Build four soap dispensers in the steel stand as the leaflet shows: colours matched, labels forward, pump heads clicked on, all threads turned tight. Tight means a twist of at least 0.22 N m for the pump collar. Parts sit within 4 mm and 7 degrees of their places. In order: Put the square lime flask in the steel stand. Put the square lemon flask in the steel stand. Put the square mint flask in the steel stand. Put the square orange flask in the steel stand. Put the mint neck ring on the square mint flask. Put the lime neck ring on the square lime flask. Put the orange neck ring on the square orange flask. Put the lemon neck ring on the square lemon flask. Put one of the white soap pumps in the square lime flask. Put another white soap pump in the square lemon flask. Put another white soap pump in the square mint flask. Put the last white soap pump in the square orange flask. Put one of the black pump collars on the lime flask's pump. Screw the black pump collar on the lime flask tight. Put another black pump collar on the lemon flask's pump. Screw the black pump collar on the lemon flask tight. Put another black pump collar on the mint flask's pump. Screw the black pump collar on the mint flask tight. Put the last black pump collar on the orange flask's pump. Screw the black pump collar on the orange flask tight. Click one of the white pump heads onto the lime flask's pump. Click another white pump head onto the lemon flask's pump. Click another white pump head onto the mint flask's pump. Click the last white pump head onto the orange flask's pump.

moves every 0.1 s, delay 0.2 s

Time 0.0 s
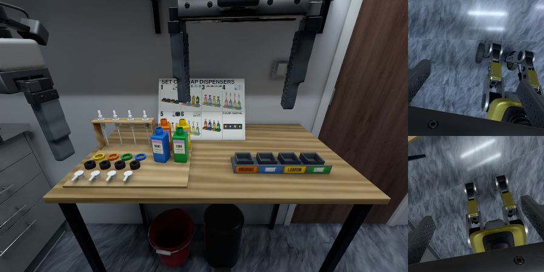C526 R509516302500600500598500479110e567479262 L442532300500600500598500480110e390491252 E512527

hold
R504500499
R509500497
R519500493
R531500489
R542500486e538501483
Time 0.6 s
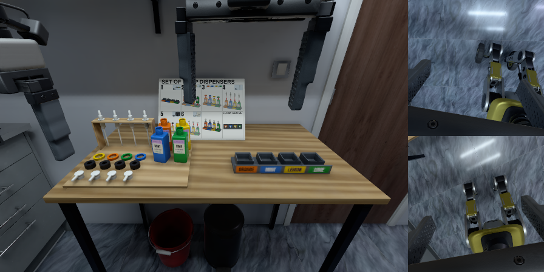C526 R511516301500600500598500479110e569479262 L442532300500600500598500480110e390491252 E512527

R548499483e542503478
R550499482e542508477
R551500482e541511477
R550500483e538513476
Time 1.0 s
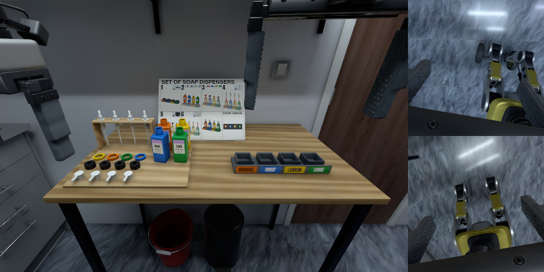C526 R528516295500600500598500479110e585480255 L442532300500600500598500480110e390491252 E512527

R550500483e535516475
R548500483e531517476
R543500485e526516478
R533500489
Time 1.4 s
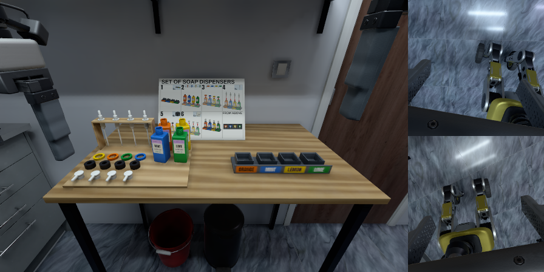C526 R550516288500600500598500479110e602486244 L442532300500600500598500480110e390491252 E512527

R521500493
R510499496
hold
R500500500
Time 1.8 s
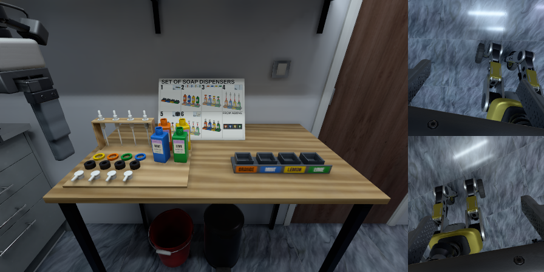C526 R566516282500600500598500479110e611492236 L442532300500600500598500480110e390491252 E512527

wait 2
B500500497
B500500488
B500500476
R501500500 L501500500 B500500464
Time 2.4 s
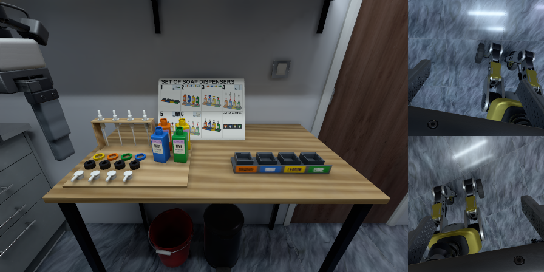C526 R566516282500600500598500479110e612493236 L442532300500600500598500480110e390491252 E512527

R501500499 B500500454
R501500499 B500500445
B500500437
L501500501 B500500431
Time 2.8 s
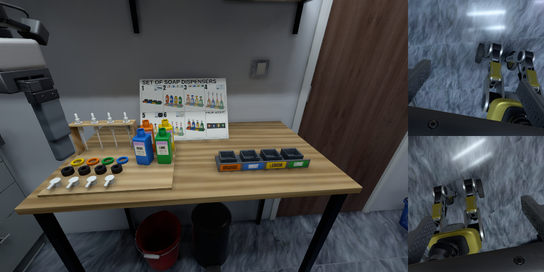C526 R566516282500600500598500479110e612493236 L442532300500600500598500480110e390491252 E512527

B500500427
B500500425
B500500424
B500500426
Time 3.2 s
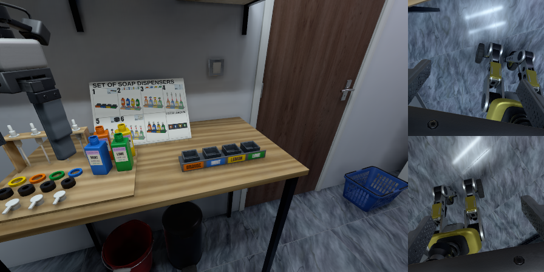C526 R566516282500600500598500479110e612493232 L442532300500600500598500480110e391491255 E512527

B500500430
B500500435
B500500442
B500500451
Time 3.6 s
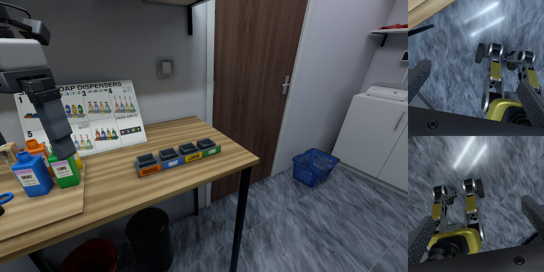C526 R566516282500600500598500479110e612493236 L442532300500600500598500480110e390491252 E512527

L499500499 B500500461
B500500471
B500500483
R499500501 L499500500 B501500496
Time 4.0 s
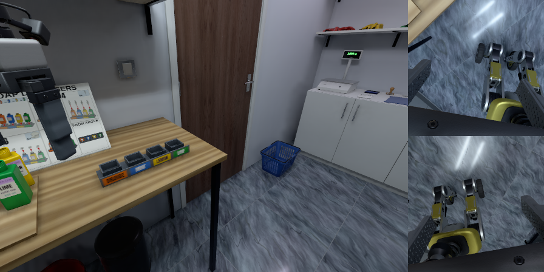C526 R566516282500600500598500479110e612493234 L442532300500600500598500480110e390491253 E512527

B508500508
B519500520
B531501532
L500501502 B542502543
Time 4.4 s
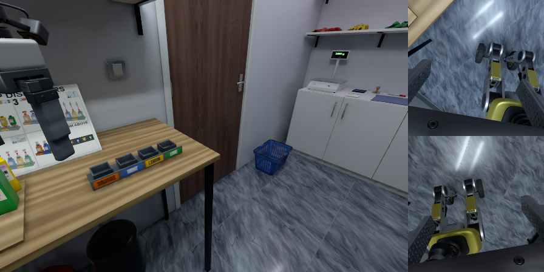C526 R566516282500600500598500479110e612493238 L442532300500600500598500480110e390491252 E512527

B551502552
R499500502 B557503558
B561504563
B563504566
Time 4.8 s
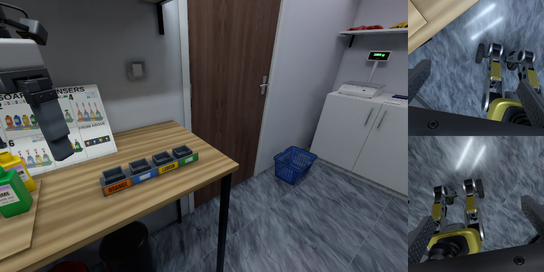C526 R566516282500600500598500479110e612493236 L441532300500600501598500480110e390492252 E512527

L499500500 B563504566
B561503563
B556503558
B549503551
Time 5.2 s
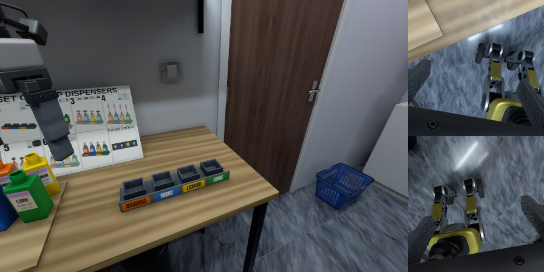C526 R566516282500600500598500479110e612493236 L441532300500600500598500480110e389492252 E512527

B540502542
B530501531
B518500519
R501500498 B507500508
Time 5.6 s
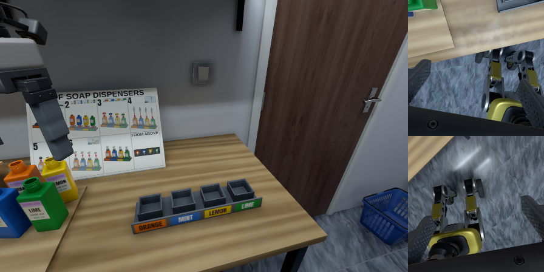C526 R566516282500600500598500479110e612493239 L441532300500600500598500480110e389492252 E512527

L501499499
hold
R500500500
R500500500
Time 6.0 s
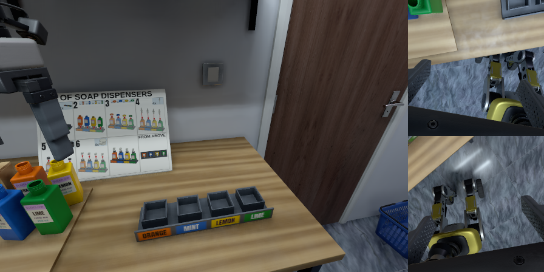C526 R566516282500600500598500479110e612493236 L441532300500600500598500480110e390491252 E512527

hold
hold
hold
hold
R500495500e500495500 L500495500e500495500
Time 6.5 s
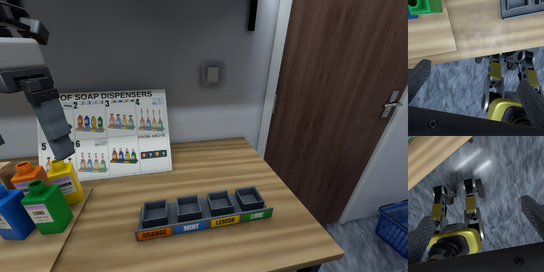C526 R566516282500600500598500479110e612493236 L442532300500600500598500480110e390491252 E512527

R500488500e500488500 L500488500e500488500
R500481500e500481500 L500481500e500481500
R500475500e499478501 L500475500e501478500
R500475500e498477501 L500475500e501478500
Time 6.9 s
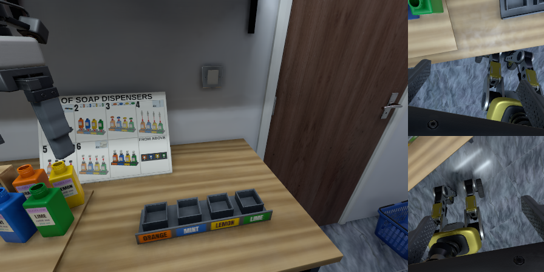C526 R566516282500600500598500479110e612494236 L442532300500600500598500480110e390492252 E512527

R500478500e499479500 L500478500e501479500
R500480500e500480500 L500480500e500480500
R500480500e500480500 L500480500e500480500
R500481500e500480500 L500481500e500480500
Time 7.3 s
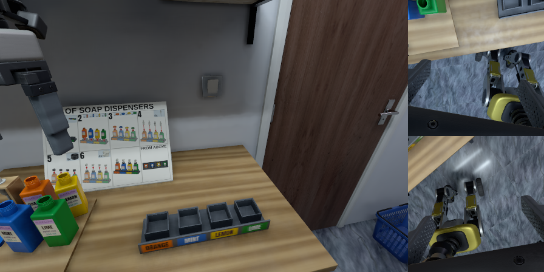C526 R566514282500600500598500479110e611493236 L442530300500600500598500480110e390492252 E512527

R500486500e502482500 L500486500e498482500
R500493500e502489499 L500494500e498489500
hold
R500500500
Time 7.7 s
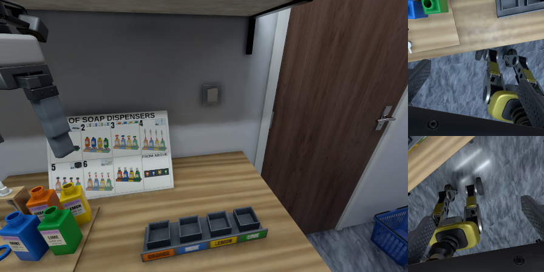C526 R566516282500600500598500479110e612493236 L442532300500600500598500480110e390492252 E512527

hold
hold
E501501
E517510
E544527
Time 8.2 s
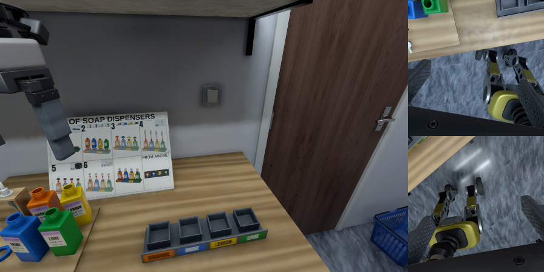C526 R566516282500600500598500479110e612493236 L442532300500600500598500480110e390491252 E512527

E572544
E587553
E579548
E552532
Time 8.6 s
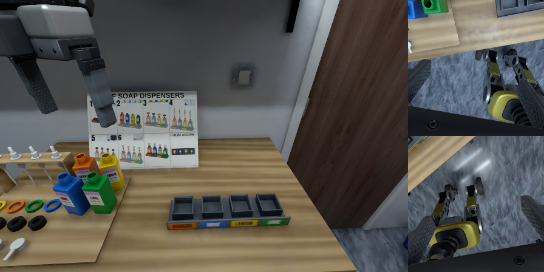C533 R576513268500600500592500460110e611490214 L458529311500600500592500461110e397488274 E524534

hold
hold
hold
hold
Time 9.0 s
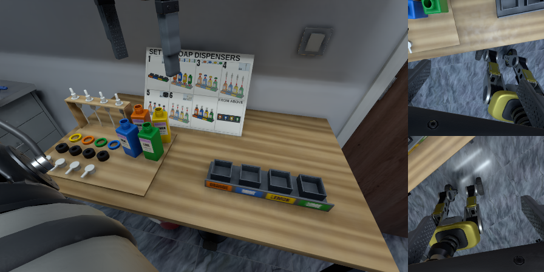C541 R583510252500600500580500440110e606487191 L478526320500600500581500441110e410485297 E537542

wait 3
L499500501
L496500503500498500500
L492500505501496499500
L488500508501495498500e490507496
L485502511501494498500e488508494
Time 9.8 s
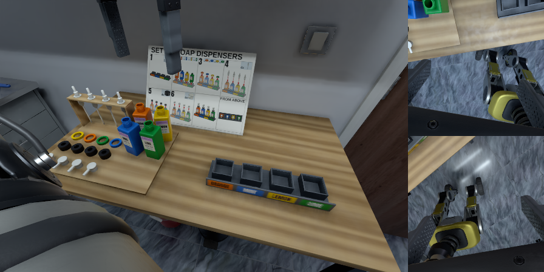C541 R583510251500600500580500440110e605487190 L478526320500600500581500441110e410486298 E537542

L482503512501493498500e487511494
L479505513501492498500e485515494
L477507514501491497500e483519495
L476509515500491497500e483521496
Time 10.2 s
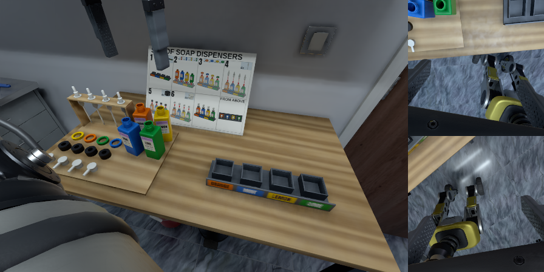C541 R583510251500600500580500440110e605487190 L471527325503600502586498449110e405490296 E537542

L476512514499491497500e484523497
L477515514499492497500e485526498
L479518514499492497500e487529501
L482521513498493498500e490528503
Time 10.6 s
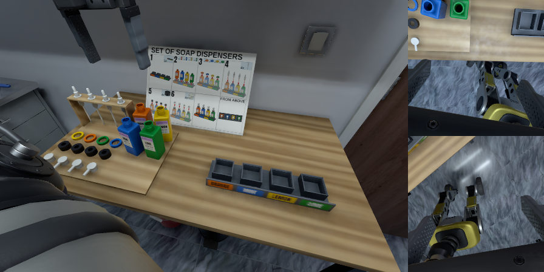C541 R583510251500600500580500440110e605487190 L460531331508600502592493462110e398500294 E537542

L487523512498495499500e493527506
L491523511498496499500e496527508
L495523510498497500500e499527511
L498523510498499501500e502524513
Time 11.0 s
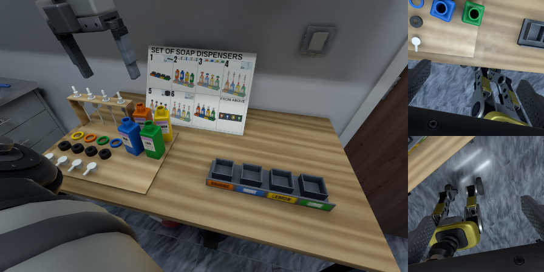C541 R583510251500600500580500440110e605487190 L452540337512599501595488471110e393512295 E537542

L502521510498500502500e505522516
L504519510499501503500e506520516
L506516509500501503500e508515516
L507514508500502503500e507512514
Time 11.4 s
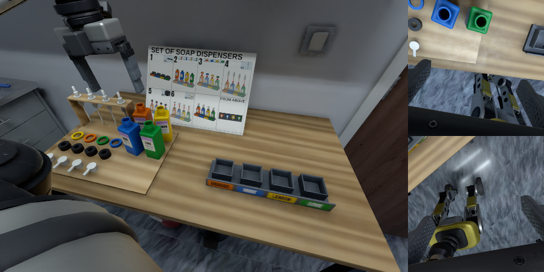C541 R583510251500600500580500440110e605487190 L451549341512599498596488474110e393523301 E537542

L508511508501502504500e508509515
L507509507501502504500e509506513
L507507506501502504500
L506505505501502504500
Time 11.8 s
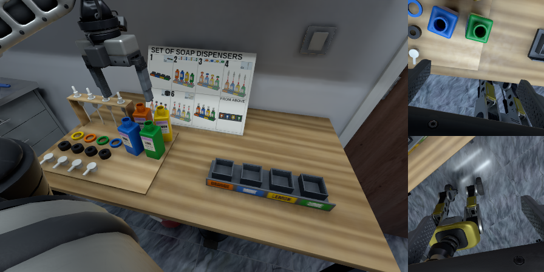C541 R583510251500600500580500440110e605487190 L454556346507600498596493472110e397529307 E537542

L504503504502501503500
L503502503502501502500
L502501502
hold
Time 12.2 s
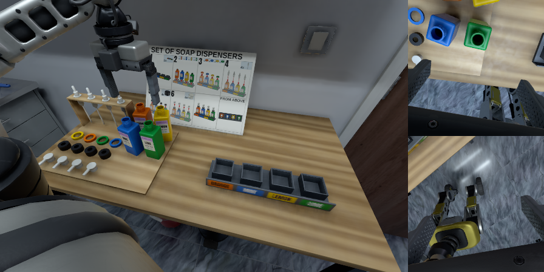C541 R583510251500600500580500440110e605487190 L457558348501600499595498469110e400530311 E537542

hold
L500501500
L500504501
L501509503500500500460
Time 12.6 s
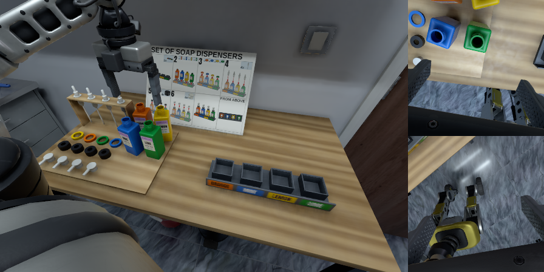C541 R583510251500600500580500440110e605487190 L457559348500600500595500469110e401530312 E537542

L501518506500500500460
L501526509500500500460
L502529509500500500475
L502528509
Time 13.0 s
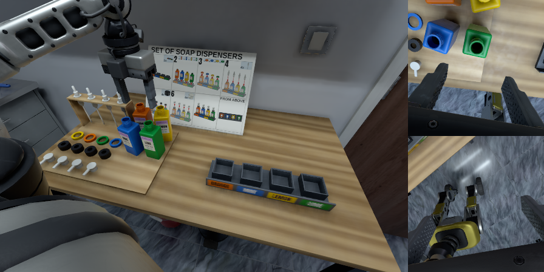C541 R583510251500600500580500440110e605487190 L458565350500600500595500469057e401531312 E537542

L502520507500500500500
L501512504
L500506501
hold
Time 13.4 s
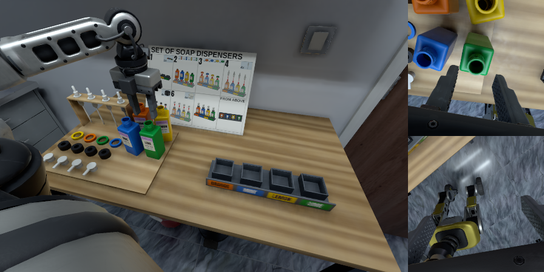C541 R583510251500600500580500440110e605487190 L459575354500600500595500469045e401531312 E537542

L500500500
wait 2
L500505500
L500512500
L500518500
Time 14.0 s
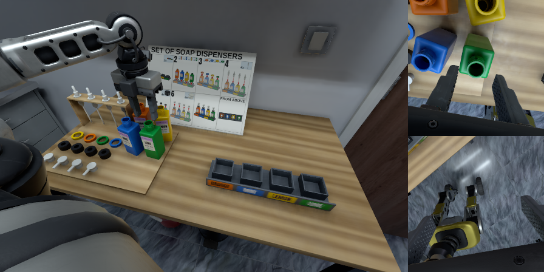C541 R583510251500600500580500440110e605487190 L458576354500600500595500469045e401531312 E537542

L501520500
L500517500
L500513500
L500507500
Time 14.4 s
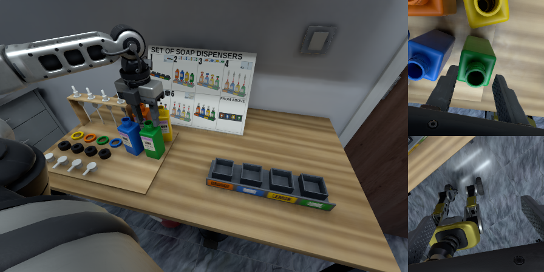C541 R583510251500600500580500440110e605487190 L459583354500600500595500469045e401532312 E537542

hold
hold
L500500499500500500469
hold
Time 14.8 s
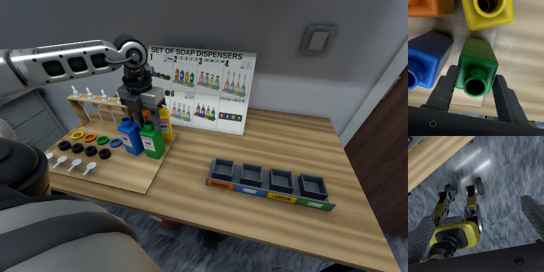C541 R583510251500600500580500440110e605487190 L459587354500600500595500469045e400532312 E537542

hold
hold
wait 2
L500494500
L502488500
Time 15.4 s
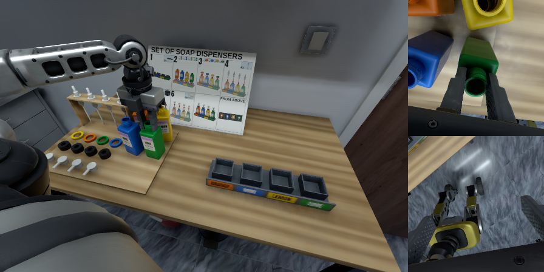C541 R583510251500600500580500440110e605487190 L459587354500600500595500469025e400532312 E537542

L511483497
L522482494
L535485490500499500500
L545489487
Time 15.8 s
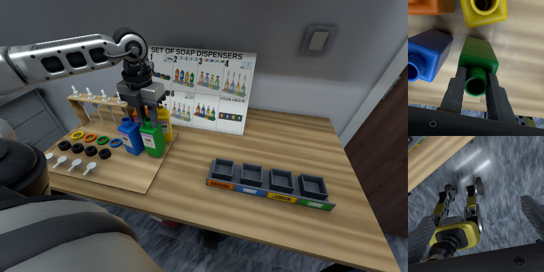C541 R583510251500600500580500440110e605487190 L460583354500600500595500469025e401532313 E537542

L550491486500499500500
L551492485500499500500e540508528
L551493485500499500500
L550494485
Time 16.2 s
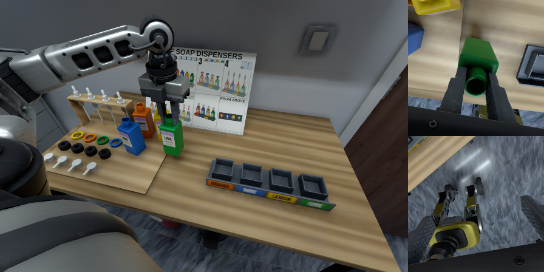C541 R583510251500600500580500440110e605487190 L479577348500600500595500470025e413537323 E537542

L550496485500499499500e546500519
L551497485e546493516
L551498484500499500500e547489513
L551500485500499500500e548492509
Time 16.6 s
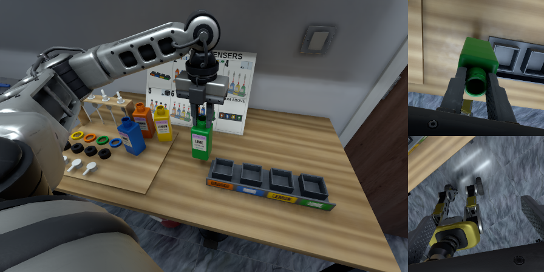C541 R583510251500600500580500440110e605487190 L499574342500600500596500471025e433539334 E537542

L551500485500499499500e548492505
L550500485500499499500e547488502
L550500485e548490498
L551500485500499499500
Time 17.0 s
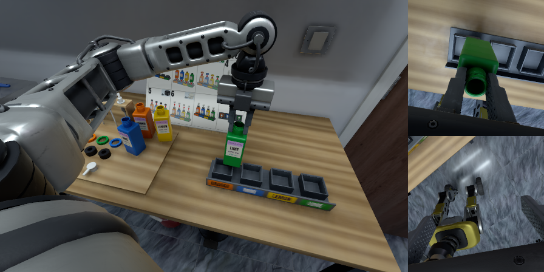C542 R583510251500600500580500440110e605487190 L524574335499600500596501473025e455535338 E537542

L551500485500498499500
L550501485
L550501485
L550502485501499500500
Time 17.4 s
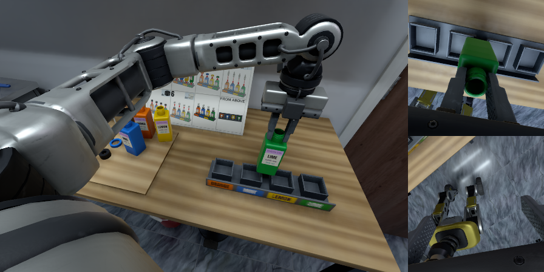C541 R583510251500600500580500440110e605487190 L544574329500600499597500475025e477532336 E537542

L546503487
L539503489
L527502493
L516502496500500499500
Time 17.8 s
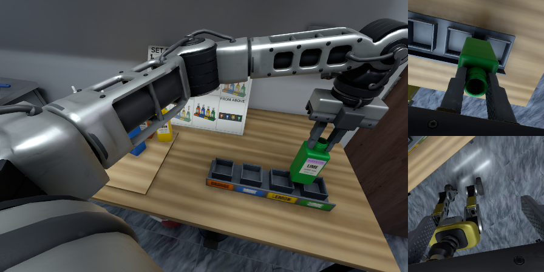C541 R583510251500600500580500440110e605487190 L566575322499600500597501476025e498531326 E537542

L508501498
L502500500
hold
hold
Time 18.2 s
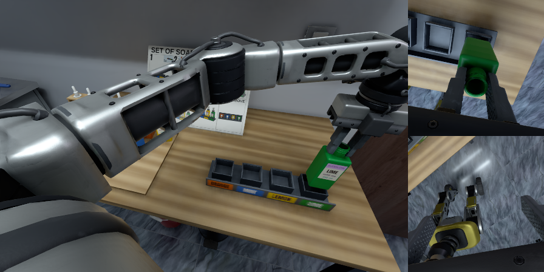C541 R583510251500600500580500440110e605487190 L577576319500600500597500477025e506530320 E537542

L500504500
L500509501500499500500
L499512501
L499514500
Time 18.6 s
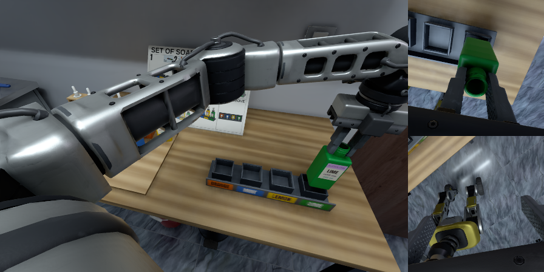C541 R583510251500600500580500440110e605487190 L577576319500600500597500477025e506530321 E537542

L500515500
L500514501
L500512500
L500509500
